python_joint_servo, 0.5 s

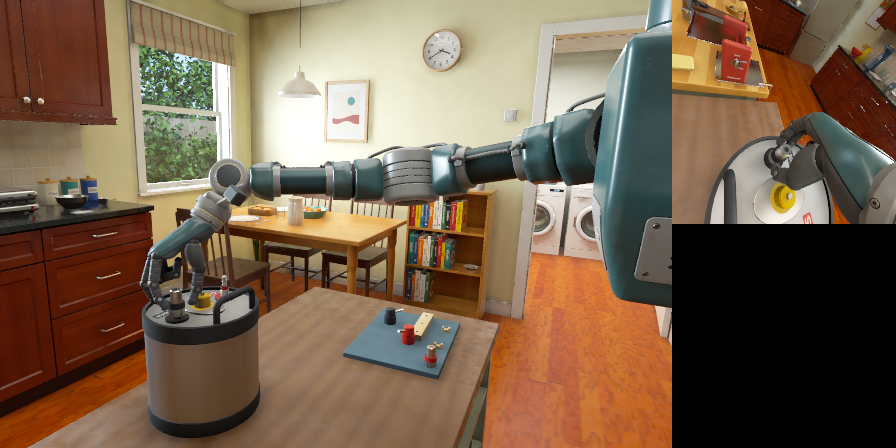R joints 76 13 -76 47 96 -57 -26, 696 42 1044, -12 9 -99, 58 82 0, 29, tips 15 25 124, 24 69 125, 7 68 125, -10 42 63, -22 39 58. Torso joints 826. Base. Camera 147 521 1310, 46 -87 -19, -88 -47 2
arm.servo_j([1.327, 0.228, -1.325, 0.826, 1.675, -1.003, -0.459])
arm.gripper.move(0.029)
arm.move_thumb(0.015, 0.025, 0.124)
arm.move_index(0.024, 0.069, 0.125)
arm.move_middle(0.007, 0.068, 0.125)
arm.move_ring(-0.010, 0.042, 0.063)
arm.move_little(-0.022, 0.039, 0.058)
torso.move(0.826)
base.move(0.000, 0.000, 0.000)

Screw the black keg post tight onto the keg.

arm.servo_j([1.329, 0.174, -1.283, 0.706, 1.734, -1.086, -0.670])
arm.gripper.move(0.006)
arm.move_thumb(0.015, 0.030, 0.124)
arm.move_index(0.023, 0.063, 0.125)
arm.move_middle(0.007, 0.063, 0.125)
arm.move_ring(-0.010, 0.041, 0.066)
arm.move_little(-0.022, 0.039, 0.059)
